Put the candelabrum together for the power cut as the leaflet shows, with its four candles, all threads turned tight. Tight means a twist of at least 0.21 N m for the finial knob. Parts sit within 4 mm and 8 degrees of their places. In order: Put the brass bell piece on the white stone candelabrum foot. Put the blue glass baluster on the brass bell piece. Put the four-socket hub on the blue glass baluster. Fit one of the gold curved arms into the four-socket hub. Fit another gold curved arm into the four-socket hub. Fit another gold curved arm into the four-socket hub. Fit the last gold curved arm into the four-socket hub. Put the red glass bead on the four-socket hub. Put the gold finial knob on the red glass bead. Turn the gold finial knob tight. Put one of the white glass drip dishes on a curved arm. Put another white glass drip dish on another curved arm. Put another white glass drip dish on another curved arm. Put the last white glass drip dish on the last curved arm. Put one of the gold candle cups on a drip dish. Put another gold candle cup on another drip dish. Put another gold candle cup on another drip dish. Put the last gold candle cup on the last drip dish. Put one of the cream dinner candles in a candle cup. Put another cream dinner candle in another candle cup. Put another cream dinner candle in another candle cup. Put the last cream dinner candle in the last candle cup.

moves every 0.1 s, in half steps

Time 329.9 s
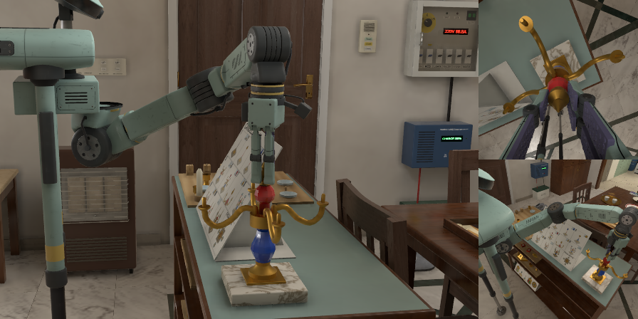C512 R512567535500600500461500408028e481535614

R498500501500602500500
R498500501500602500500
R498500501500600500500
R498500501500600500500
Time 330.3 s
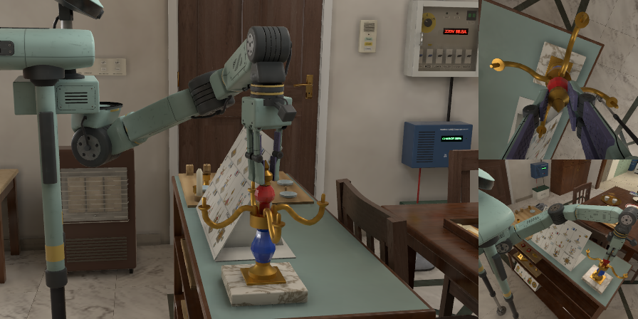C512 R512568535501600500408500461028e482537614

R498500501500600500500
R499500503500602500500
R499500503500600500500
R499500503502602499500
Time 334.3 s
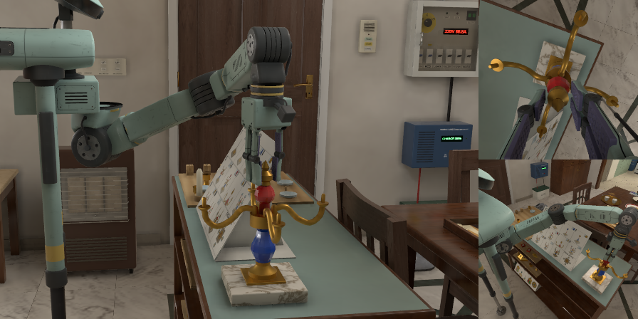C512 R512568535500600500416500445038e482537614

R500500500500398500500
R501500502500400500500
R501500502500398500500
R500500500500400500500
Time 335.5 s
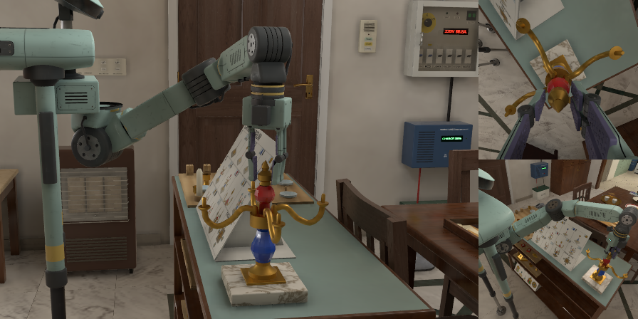C512 R512568535500600500595500469038e479531615

hold
hold
hold
R500500500500500500482
hold
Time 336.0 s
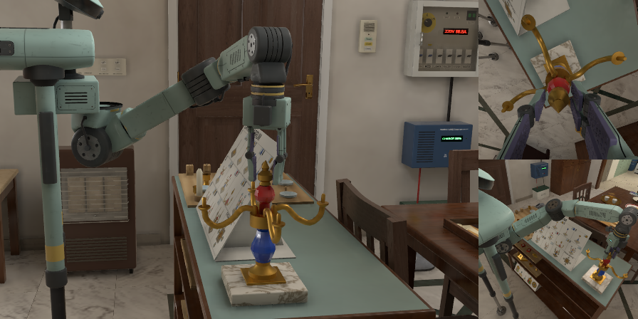C512 R512568535500600500596500473036e479530615

hold
hold
hold
hold
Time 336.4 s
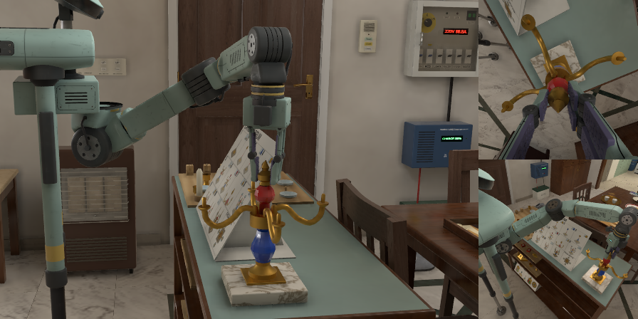C512 R512568535500600500596500473028e479530615

hold
hold
R500500500500524500500
R500500500500564500500
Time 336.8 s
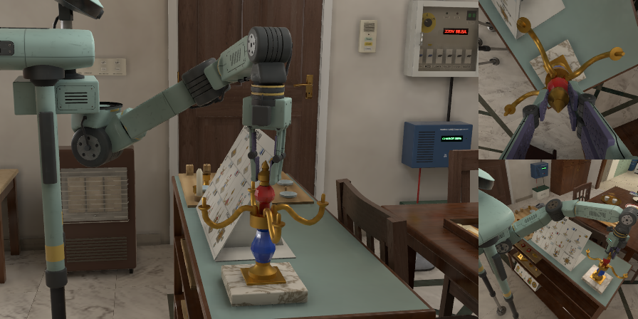C512 R512568535500600500592500460028e479531615

R500500500500592500500
R500500500500602500500
R500500500500600500500
R498500501500600500500
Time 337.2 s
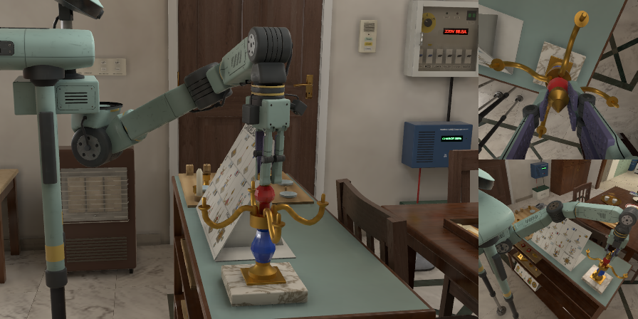C512 R512568535500600500547500412028e480533615

R498500501500600500500
R498500501500600500500
R498500501500602500500
R498500501500602500500
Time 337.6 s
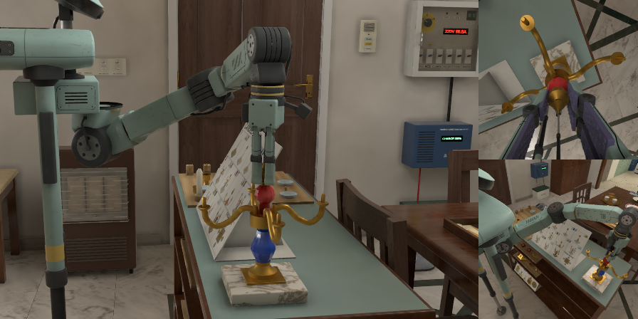C512 R512568535500600500463500407028e481535615

R498500501500600500500
R498500501500600500500
R498500501501602502500
R499500503502604499500
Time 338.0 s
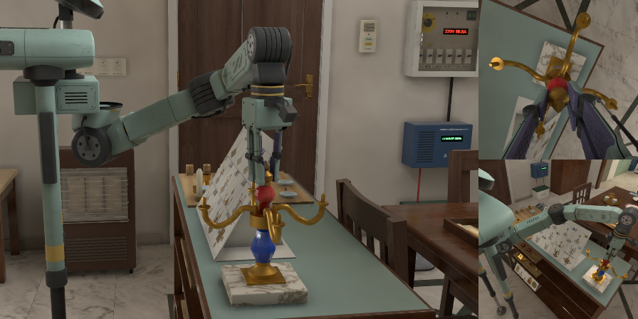C512 R512568535500600500409500459028e482537614

R499500503500600500500
R499500503502600499500
R499500503502600499500
R499500503502600499500
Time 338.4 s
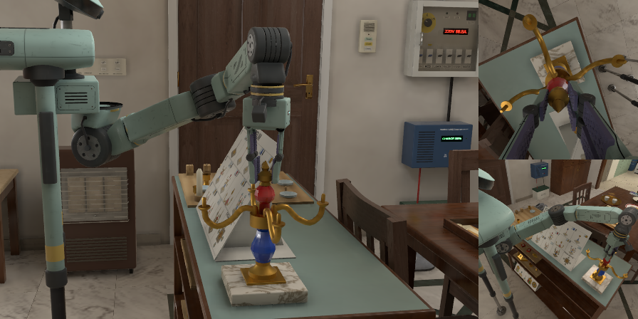C512 R512568535500600500406500533028e483539614

R501500502502602499500
R501500502502602499500
R501500502500602500500
R501500502500604500500
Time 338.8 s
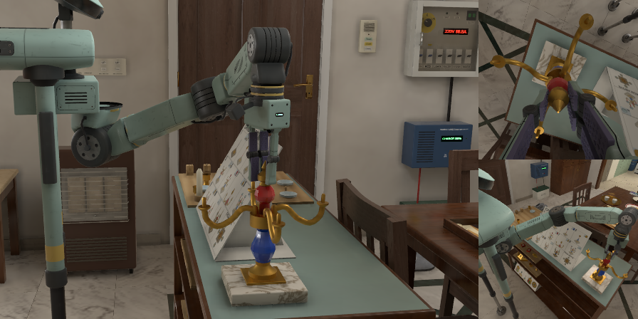C512 R512568535500600500456500590028e483541614

R501500502500602500500
R501500502499602498500
R501500502499600498500
R501500502500600500500
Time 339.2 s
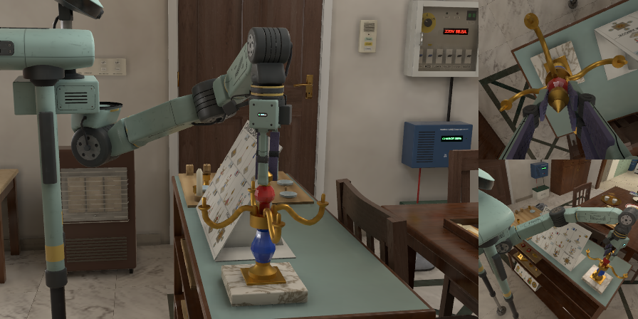C512 R512568535500600500532500595028e484542613

R501500502500600500500
R501500502500600500500
R500500500500578500500
R500500500500538500500
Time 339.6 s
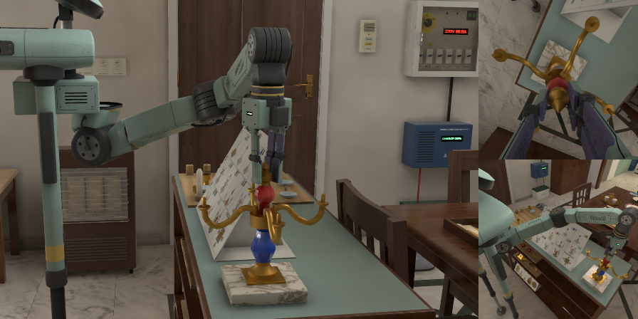C512 R512568535500600500582500558028e484543613

hold
hold
R500500500500500500510
hold
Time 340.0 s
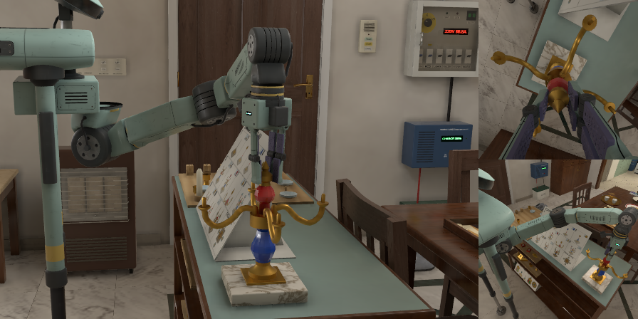C512 R512568535500600500583500556031e484543613

hold
hold
R500500500500492500500
R500500500500456500500
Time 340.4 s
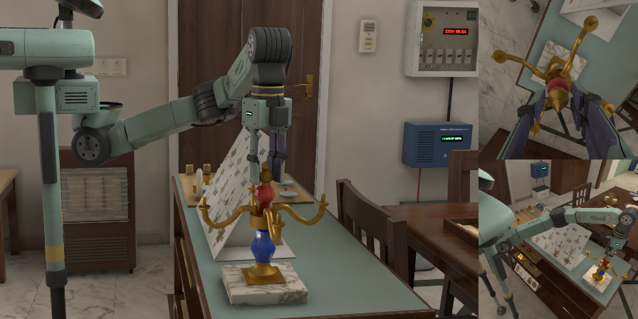C512 R512568535500600500579500562038e484543613

R500500500500418500500
R500500500500400500500
R500500500500398500500
R500498500499396498500
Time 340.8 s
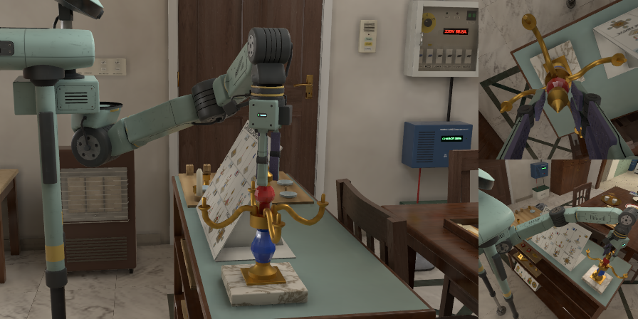C512 R512568535500600500515500599038e484542613

R500498500499396498500e501500502
R500500500500398500500
R502502499499396503500
R500500500500398500500
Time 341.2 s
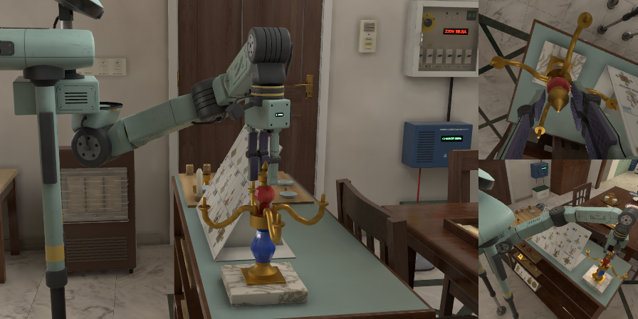C512 R512568535500600500441500581038e483541613

R500500500500396500500
R500500500500398500500
R501500502500398500500
R500500500500396500500
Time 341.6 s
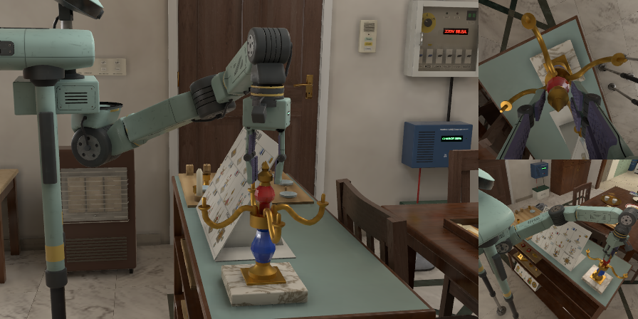C512 R512568535500600500401500516038e483539614

R500498500500398500500
R500500500500396500500
R500500500500398500500
R500500500500398500500
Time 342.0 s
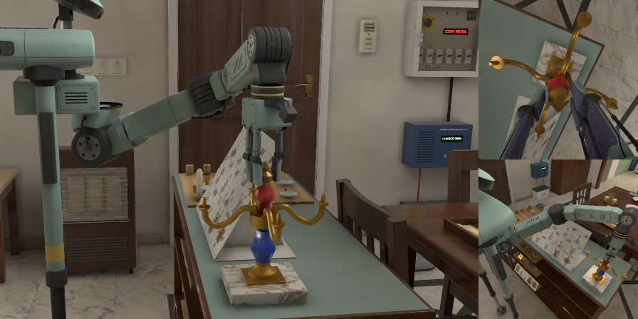C512 R512568535500600500419500441038e482538614

R500500500500396500500
R500500500500398500500
R500500500500398500500
R500500500500396500500
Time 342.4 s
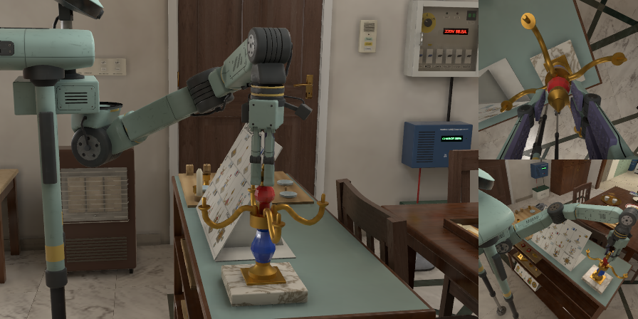C512 R512568535500600500484500401038e481536614

R500500500500398500500
R500500500500398500500
R500500500500396500500
R500500500500398500500
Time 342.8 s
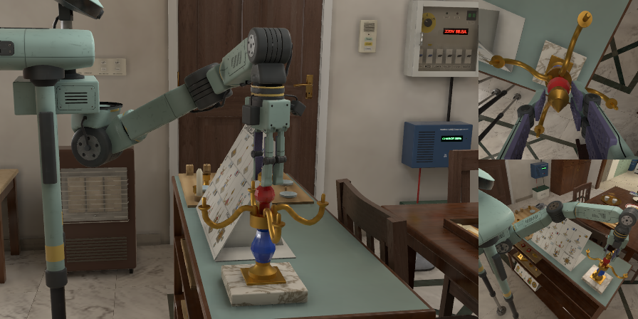C512 R512568535500600500559500419038e480533615

R500498500500398500500
R500498500500398500500
R500500500500404500500
R500500500500442500500
